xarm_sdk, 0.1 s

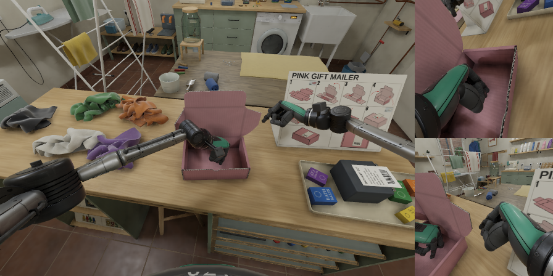R 579 -216 141, 6 72 -69, 95 17 26, 0, tips 21 44 81, 17 48 125, 6 44 74, -10 41 66, -23 39 60. L 481 -51 14, -14 -5 -99, -66 75 5, 0, tips 21 -44 80, 18 -44 123, 6 -44 75, -10 -40 66, -23 -39 60. Base. Head 0 46. Camera 91 -1 572, 68 0 -73, 0 -100 0
right.set_servo_cartesian([578.5, -216.4, 140.8, 159.7, -42.5, 113.9])
right.set_gripper_position(0)
right.move_thumb(21.0, 44.2, 80.5)
right.move_index(17.2, 48.3, 124.6)
right.move_middle(5.9, 43.6, 74.3)
right.move_ring(-10.2, 40.6, 66.1)
right.move_little(-22.5, 38.8, 59.5)
left.set_servo_cartesian([481.4, -51.4, 14.1, 177.0, -8.0, -138.3])
left.set_gripper_position(0)
left.move_thumb(21.0, -44.3, 80.5)
left.move_index(17.9, -43.7, 122.8)
left.move_middle(5.9, -43.6, 74.6)
left.move_ring(-9.8, -40.3, 66.1)
left.move_little(-22.5, -38.6, 59.7)
base.move(0.0, 0.0, 0.0)
head.move(0.0, 45.7)

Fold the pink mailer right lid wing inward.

right.set_servo_cartesian([579.3, -215.9, 140.5, 159.8, -42.5, 113.9])
right.move_thumb(21.0, 44.3, 80.6)
right.move_index(17.2, 48.1, 124.5)
right.move_middle(5.7, 44.0, 74.5)
right.move_ring(-10.2, 40.6, 66.0)
right.move_little(-22.5, 38.8, 59.4)
left.set_servo_cartesian([478.1, -47.6, 4.9, 176.4, -8.2, -138.0])
left.move_thumb(21.1, -43.7, 80.5)
left.move_index(17.0, -47.5, 124.4)
left.move_middle(5.9, -43.6, 74.5)
left.move_ring(-9.8, -40.3, 66.6)
left.move_little(-22.5, -38.6, 60.4)
base.move(-0.1, 0.0, 0.0)
head.move(0.2, 45.7)
